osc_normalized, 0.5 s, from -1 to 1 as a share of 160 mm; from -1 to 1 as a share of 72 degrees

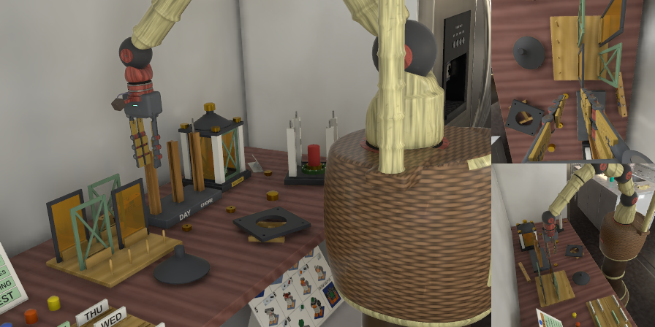R 678 143 228, 0 -1 -100, 100 7 0, 35. Base. Camera -476 1175 697, 60 -74 -31, -79 -61 -7

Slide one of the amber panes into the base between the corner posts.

[0.090, 0.439, -0.037, -0.001, 0.000, -0.028, 0.47, 0.000, 0.000, 0.000]
